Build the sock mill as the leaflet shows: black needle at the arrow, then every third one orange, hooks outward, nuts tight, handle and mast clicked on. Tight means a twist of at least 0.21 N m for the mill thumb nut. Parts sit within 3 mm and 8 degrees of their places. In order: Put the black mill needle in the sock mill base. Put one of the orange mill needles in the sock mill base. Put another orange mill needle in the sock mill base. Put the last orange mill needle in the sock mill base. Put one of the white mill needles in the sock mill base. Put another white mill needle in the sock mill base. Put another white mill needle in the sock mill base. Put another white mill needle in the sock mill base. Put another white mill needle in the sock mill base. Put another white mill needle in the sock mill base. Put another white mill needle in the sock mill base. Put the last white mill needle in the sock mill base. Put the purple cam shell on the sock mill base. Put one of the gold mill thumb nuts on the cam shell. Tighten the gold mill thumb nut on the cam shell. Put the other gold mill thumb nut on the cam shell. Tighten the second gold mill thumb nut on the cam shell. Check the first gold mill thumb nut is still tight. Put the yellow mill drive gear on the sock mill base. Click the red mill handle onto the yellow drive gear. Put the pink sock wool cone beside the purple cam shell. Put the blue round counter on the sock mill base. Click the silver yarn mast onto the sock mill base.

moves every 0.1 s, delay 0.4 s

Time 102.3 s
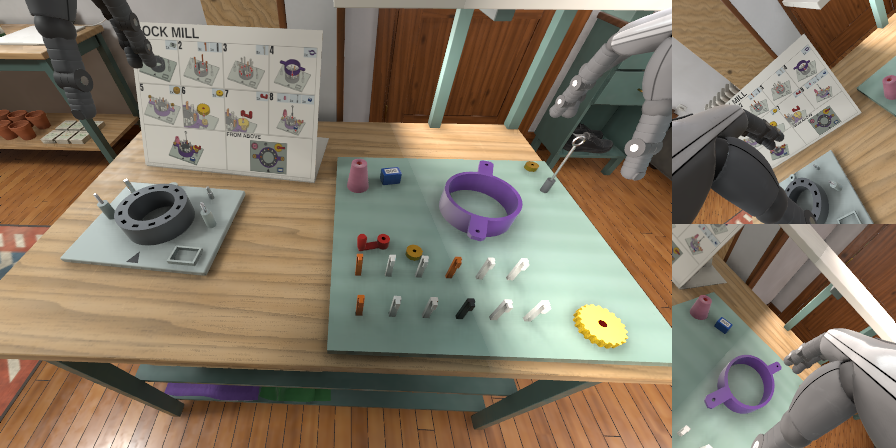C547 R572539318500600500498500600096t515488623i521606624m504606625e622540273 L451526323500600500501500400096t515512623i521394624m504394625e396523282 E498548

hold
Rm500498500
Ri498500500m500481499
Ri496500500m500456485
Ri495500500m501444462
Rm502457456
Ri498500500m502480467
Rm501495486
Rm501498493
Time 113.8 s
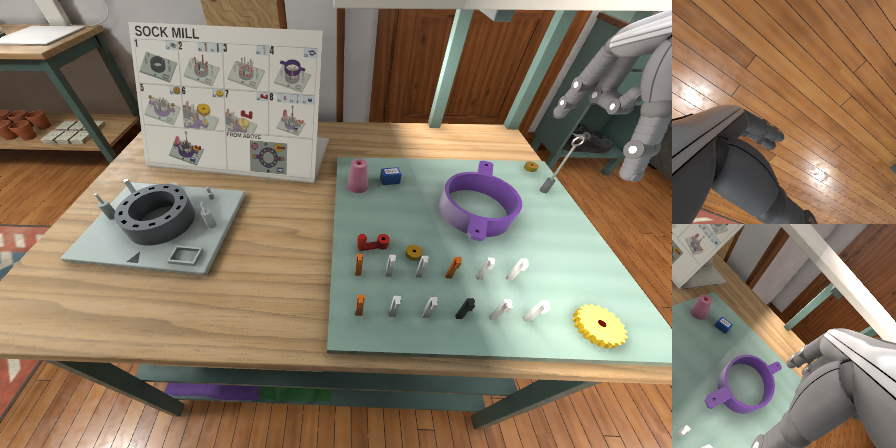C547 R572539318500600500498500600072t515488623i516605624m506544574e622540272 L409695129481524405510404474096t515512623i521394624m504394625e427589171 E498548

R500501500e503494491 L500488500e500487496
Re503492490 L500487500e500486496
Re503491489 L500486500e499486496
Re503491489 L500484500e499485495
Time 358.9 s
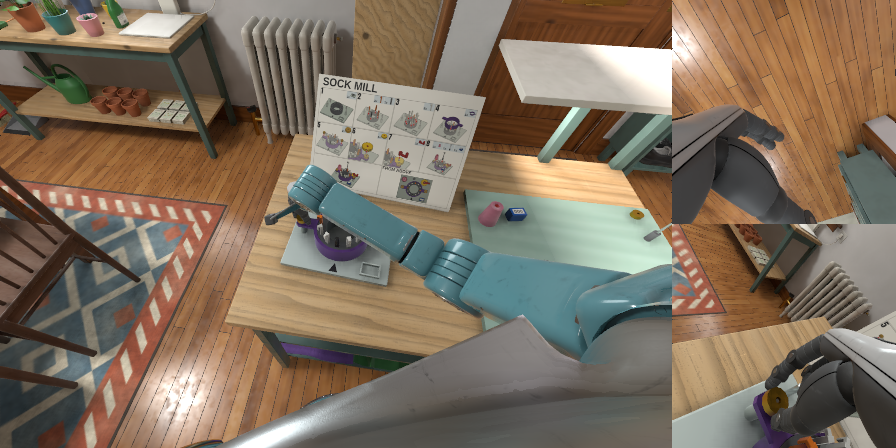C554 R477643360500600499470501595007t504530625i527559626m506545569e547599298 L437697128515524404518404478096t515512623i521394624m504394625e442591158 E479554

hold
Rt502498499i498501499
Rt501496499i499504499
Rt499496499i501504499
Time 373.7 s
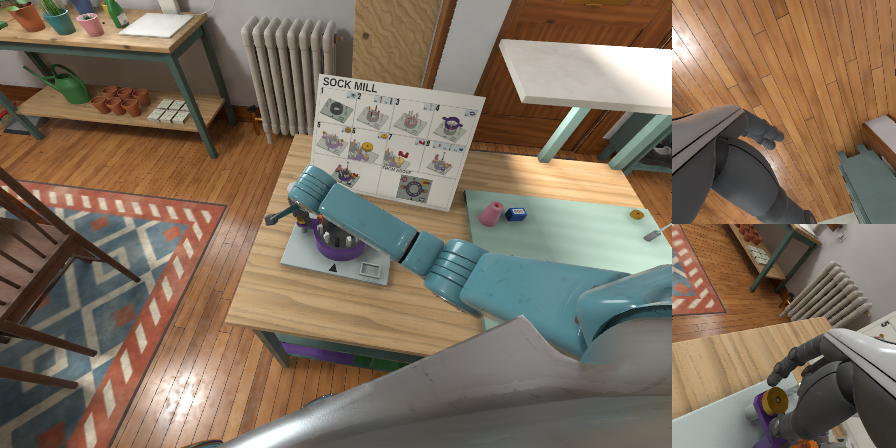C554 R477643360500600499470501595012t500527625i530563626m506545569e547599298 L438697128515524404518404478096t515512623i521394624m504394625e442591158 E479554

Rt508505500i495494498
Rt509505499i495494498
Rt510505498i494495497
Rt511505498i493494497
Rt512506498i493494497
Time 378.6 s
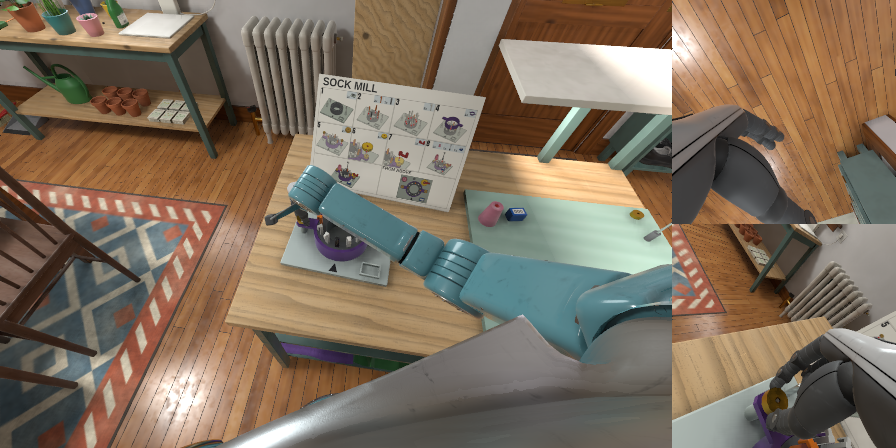C554 R477643360500600499470501595010t509528625i521563626m506545569e547599298 L438697128515524404518404478096t515512623i521394624m504394625e442591158 E479554

Rt499496500i501504500
Rt494498500i507502500
Rt487502500i512497500
Rt485506500i514494500
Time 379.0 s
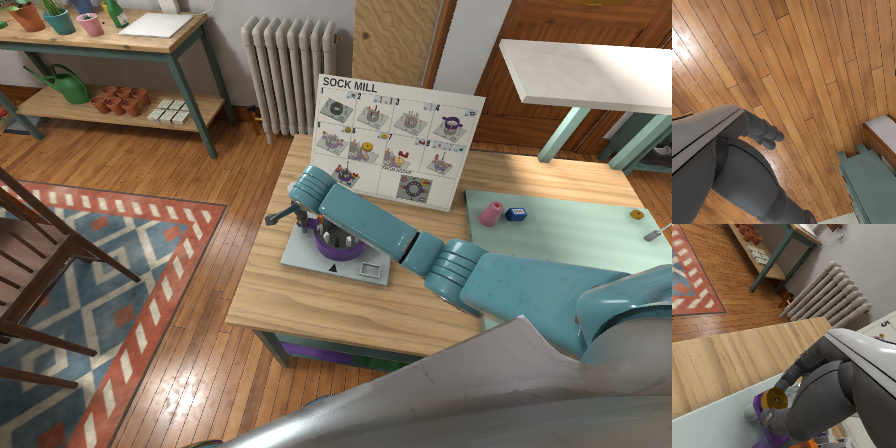C554 R477644360500600499470501595012t515527624i516564626m506545569e547599298 L438697127515524404518404478096t515512623i521394624m504394625e442591158 E479554

Rt489508500i510492500
Rt497509500i503492499
Rt504510499i496490498
Rt508510499i494490497
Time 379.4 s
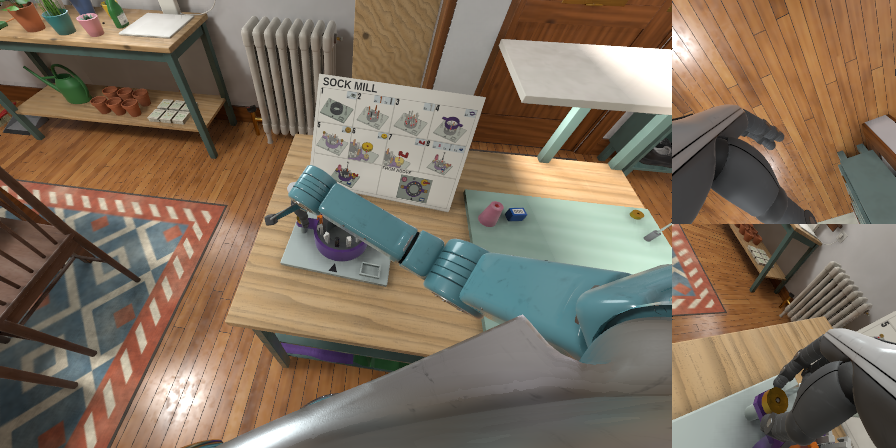C554 R477643360500600499470501595017t510524624i522567626m506545569e547599298 L438697128515524404518404478096t515512623i521394624m504394625e442591158 E479554

Rt508506499i495494498
Rt509505499
Ri495495498
Rt510505499i495495498
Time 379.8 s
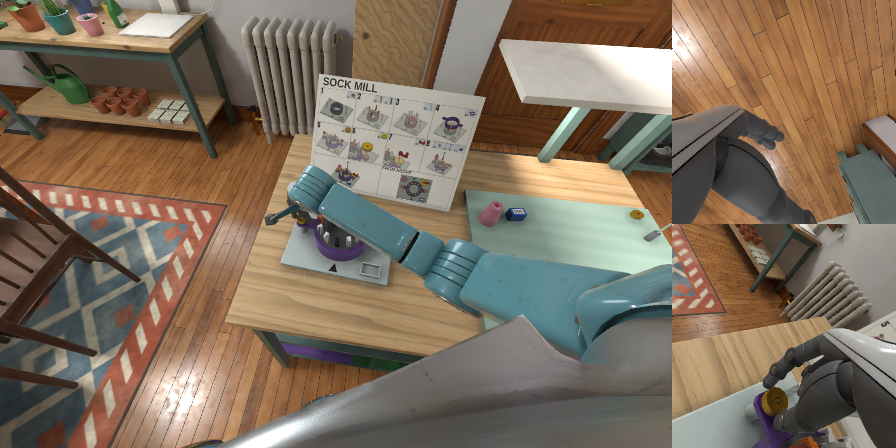C554 R477643360500600499470501595003t500533625i530557625m506545569e547599298 L438697128515524404518404478096t515512623i521394624m504394625e442591158 E479554

Rt510506499i493495498
Rt511506498i493494497
Rt511507498i494493497
Rt510508497i495492497
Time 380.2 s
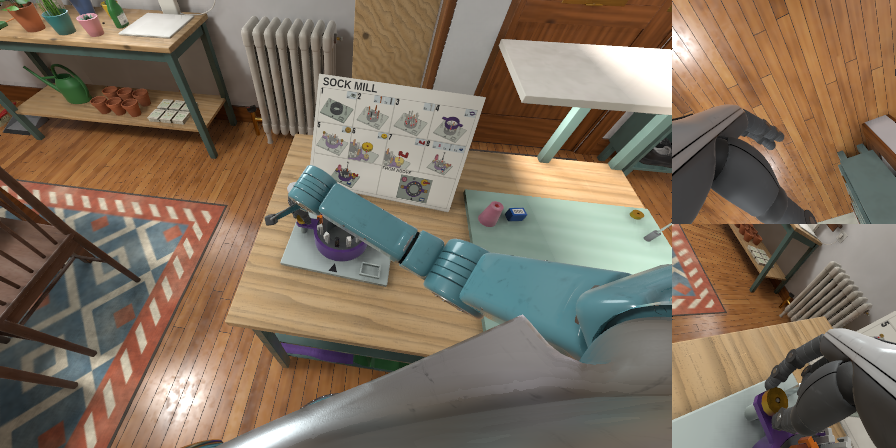C554 R477643360500600499470501595005t503532624i527558626m506545569e547599298 L437697128515524404518404478096t515512623i521394624m504394625e442591158 E479554

Rt508509498
Rt504499500i497501500
Rt502496500i499504500
Rt501496500i500504500
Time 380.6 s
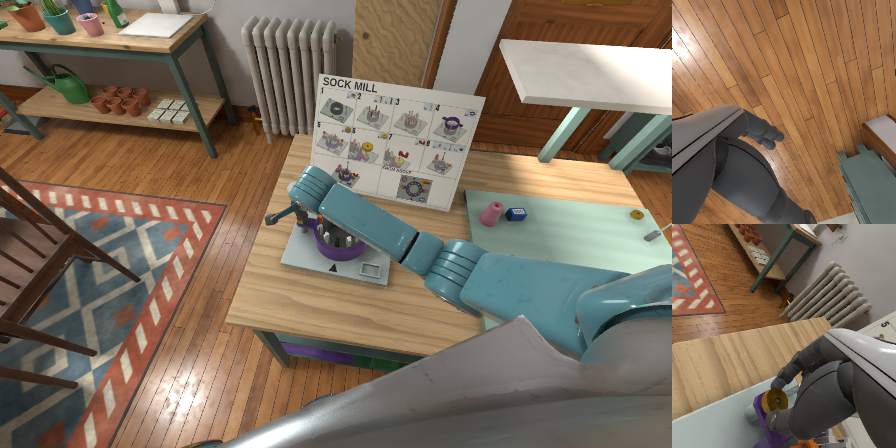C554 R477643360500600499470501595011t510528625i520563626m506545569e547599298 L438697128515524404518404478096t515512623i521394624m504394625e442591158 E479554

Rt496497500i504502500
R500501500t489501500i510499500
Rt485505500i514495500
Rt486507500i512493500
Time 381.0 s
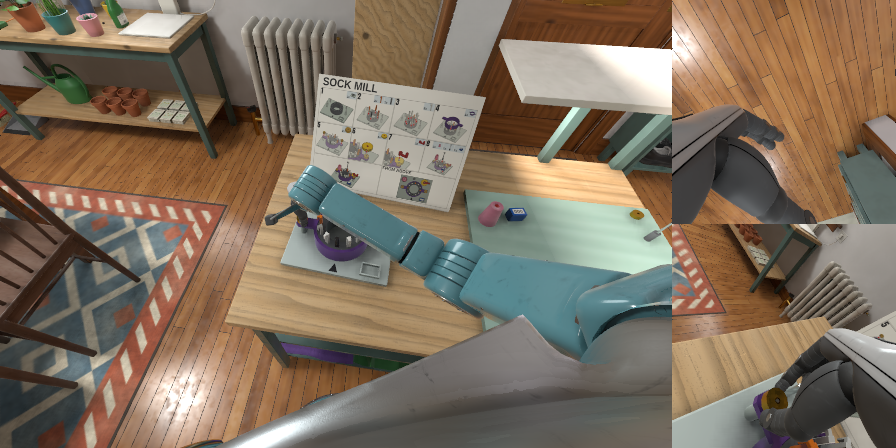C554 R477643360500600499470501595014t515526625i515565626m506545569e547599298 L438697127515524404518404478096t515512623i521394624m504394625e442591158 E479554

Rt494508499i506492499
Rt502510499i499491498
Rt507511499i494490498
Rt509507500
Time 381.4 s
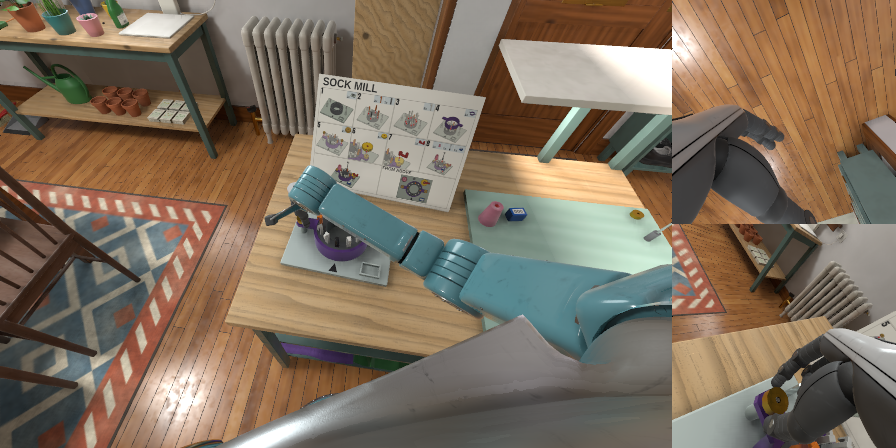C554 R477644360500600499470501595015t506525625i525566626m506545569e547599298 L437697128515524404518404478096t515512623i521394624m504394625e442591158 E479554

hold
Rt509505500i496494498
Rt510505499i495495497
Rt510505498i493495497
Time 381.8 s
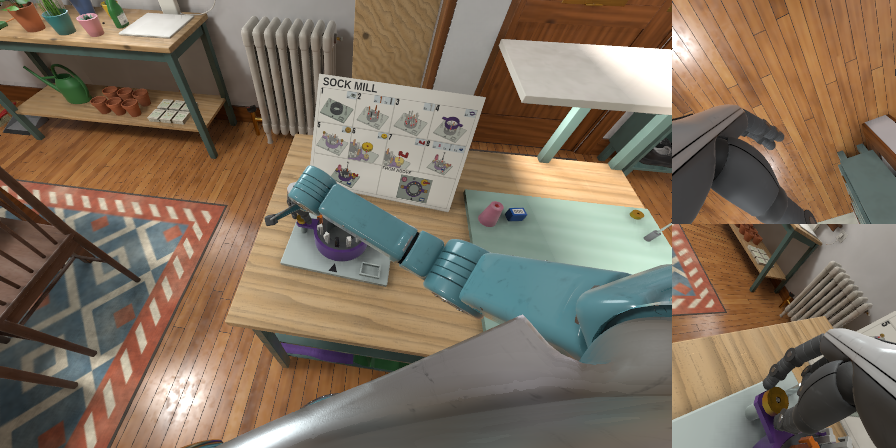C554 R477644360500600499470501595003t501533624i530557625m506545569e547599298 L438697128515524404518404478096t515512623i521394624m504394625e442591158 E479554

Rt511506498i493495497
Rt511507498i493494497
Rt511508498i495492497
Rt510509498i496491498
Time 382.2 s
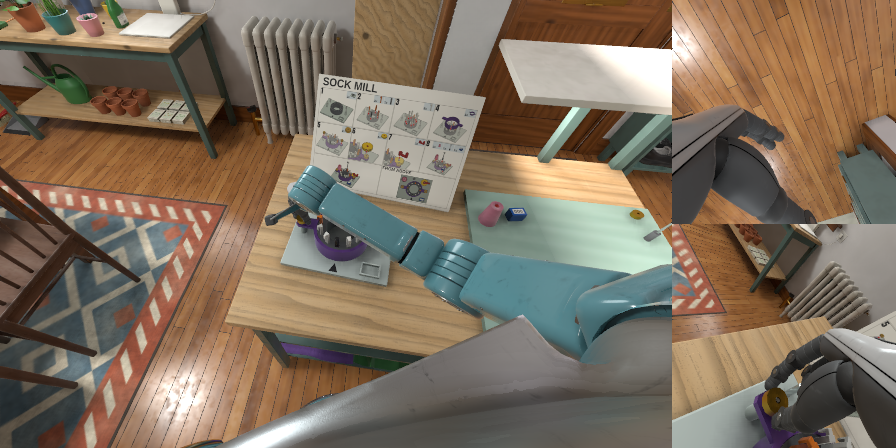C554 R477644360500600499470501595005t503532625i527559626m506545569e547599298 L437697128515524404518404478096t515512623i521394624m504394625e442591158 E479554

Rt505500500i496500500
Rt503497500i498502500
Rt501495499i499504499
Rt498496499i502503499
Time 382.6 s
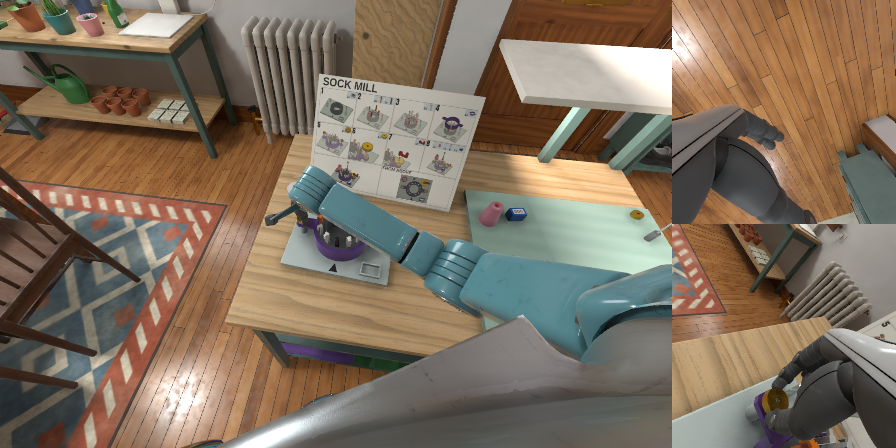C554 R477644360500600499470501595011t511528625i519564626m506545569e547599298 L438697128515524404518404478096t515512623i521394624m504394625e442591158 E479554

Rt492499500i508500500
Rt487504500i513496500
Rt485507500i514493500
Rt491508500i509493500
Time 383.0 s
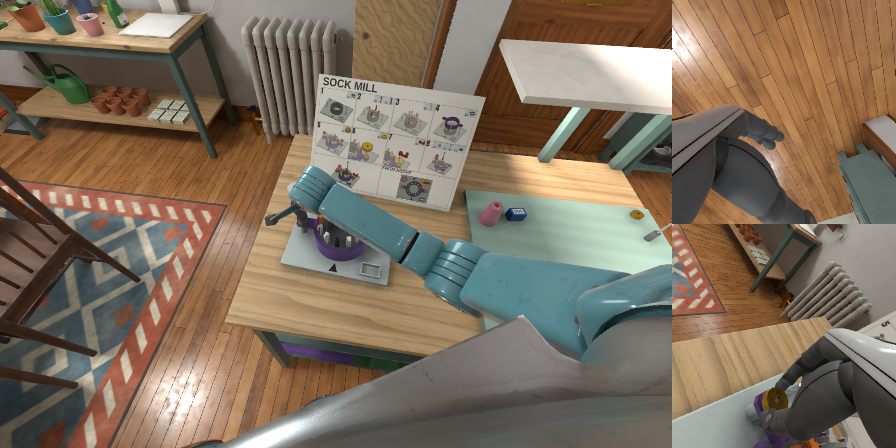C554 R477644360500600499470501595015t515525625i515566626m506545569e547599298 L438697128515524404518404478096t515512623i521394624m504394625e442591158 E479554

Rt498509500i501492499
Rt506510499i496490498
Rt508510499i494490498
Rt508506499i495493498
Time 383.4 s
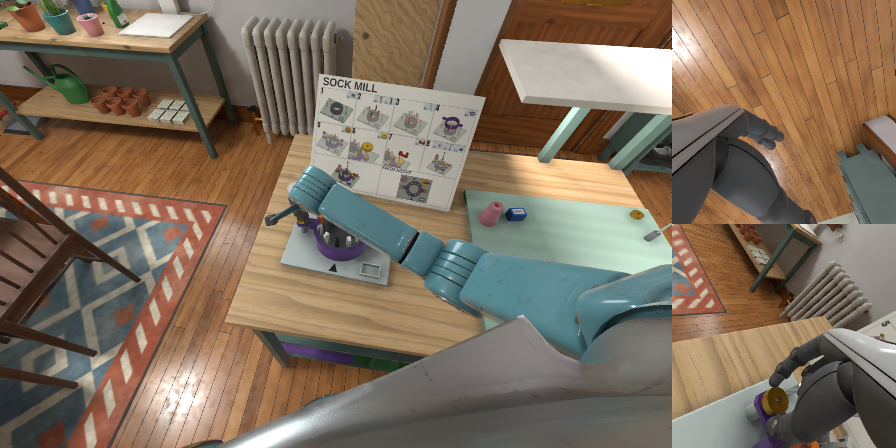C554 R477644360500600499470501595013t503526624i528564626m506545569e547599298 L438697128515524404518404478096t515512623i521394624m504394625e442591158 E479554

Rt508505500i495494498
Rt509505499i495494497
Rt510505499i494495497
Rt511506498i493495497
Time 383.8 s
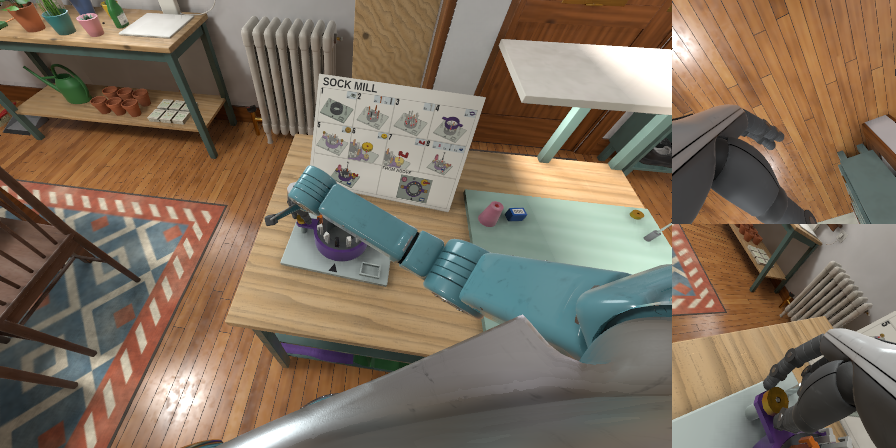C554 R477644360500600499470501595003t501533624i529558625m506545569e547599298 L437697128515524404518404478096t515512623i521394624m504394625e442591158 E479554

Rt512506498i493494497
Rt512507498i494492498
Ri495491498
Rt508510498
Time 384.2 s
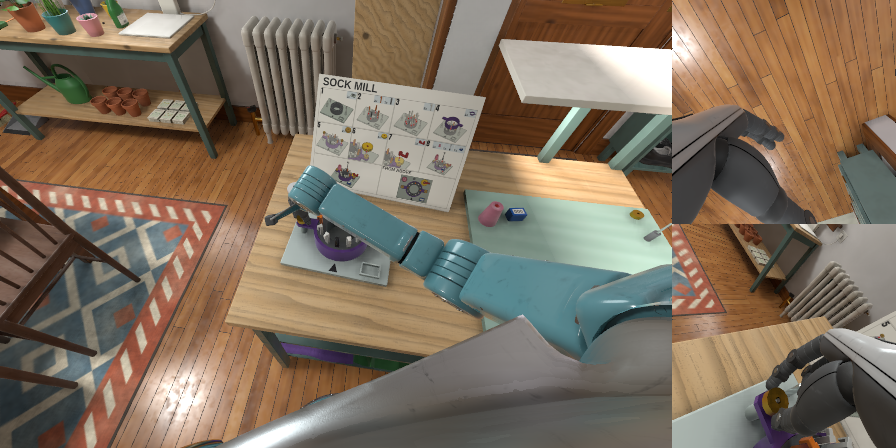C554 R477644360500600499470501595006t504531624i526560626m506545569e547599298 L438697128515524404518404478096t515512623i521394624m504394625e442591158 E479554

Rt503499499i497501499
Rt502496499i499503499
Rt500496499i501503499
Rt495497500i506502500
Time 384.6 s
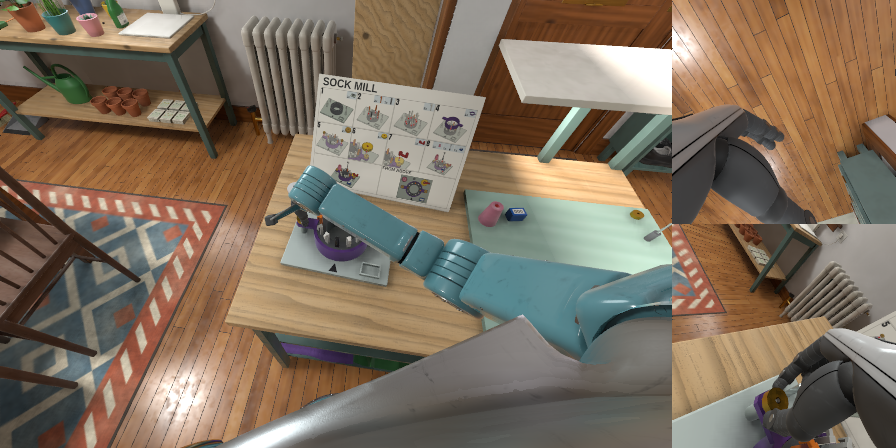C554 R477644360500600499470501595012t513527625i518564626m506545569e547599298 L438697128515524404518404478096t515512623i521394624m504394625e442591158 E479554

Rt488501500i511498500
Rt485506500i514494500
Rt488508500i511492500
Rt495509500i504492499
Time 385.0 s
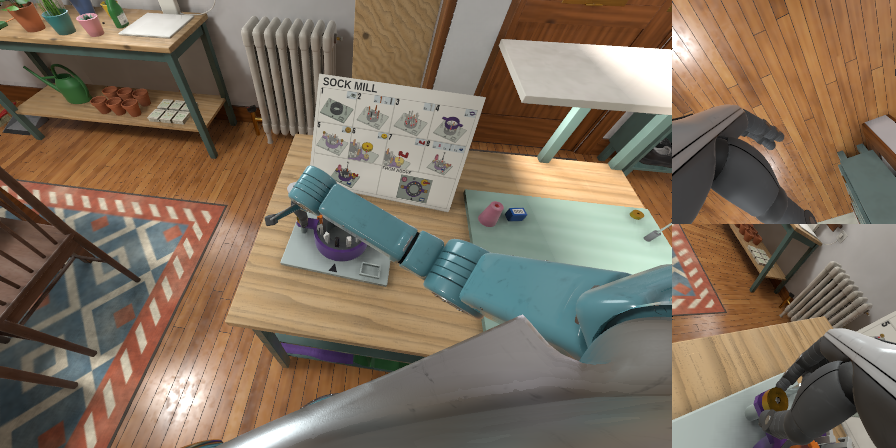C554 R477644360500600499470501595016t516525624i515567625m506545569e547599298 L438697128515524404518404478096t515512623i521394624m504394625e442591158 E479554

Rt503510500i498491499
Rt507510500i494490498
Rt509506500i495493498
Ri495494498
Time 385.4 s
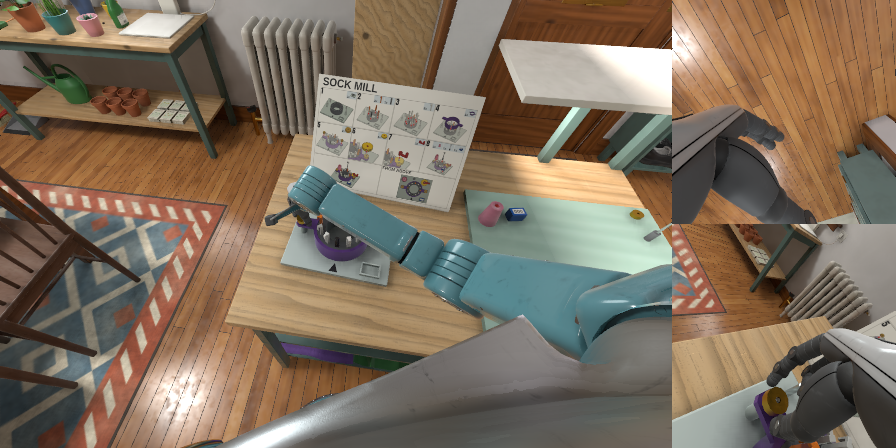C554 R477644360500600499470501595011t501528624i530563626m506545569e547599298 L438697128515524404518404478096t515512623i521394624m504394625e442591158 E479554

Rt509505499i495494497
Rt510505499i495494498
Rt511505498i494494497
Rt511506498i493494497
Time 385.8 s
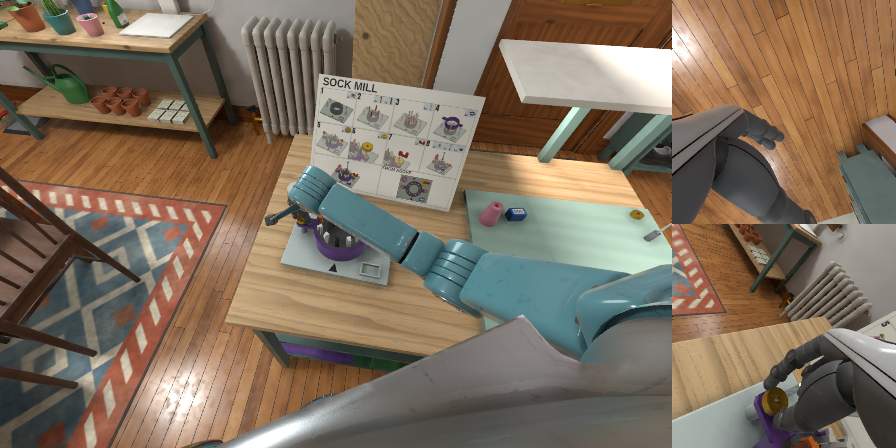C554 R477644360500600499470501595003t501533625i529558626m506545569e547599298 L437697128515524404518404478096t515512623i521394624m504394625e442591158 E479554

Rt512507498i493493497
Rt511508498i494492497
Rt510509498
Rt505500500i497500500
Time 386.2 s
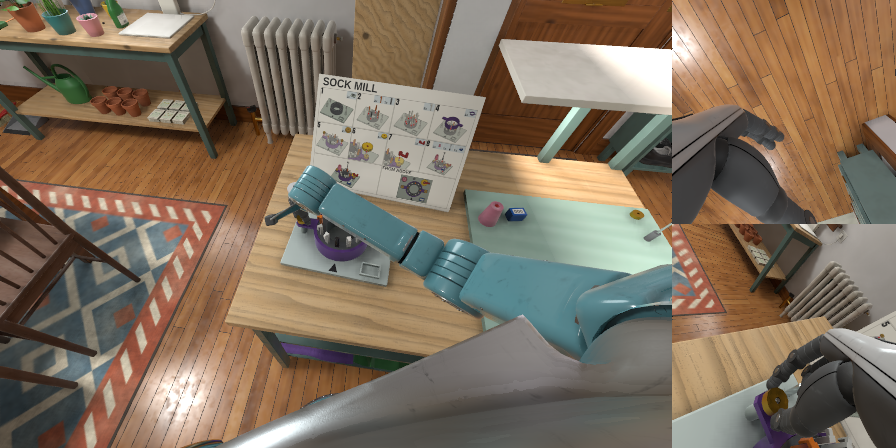C554 R477644360500600499470501595007t504530624i525561626m506545569e547599298 L438697128515524404518404478096t515512623i521394624m504394625e442591158 E479554

Rt502497500i498502500
Rt500496500i499503500
Rt496497499i503502499
Rt490500500i509500500
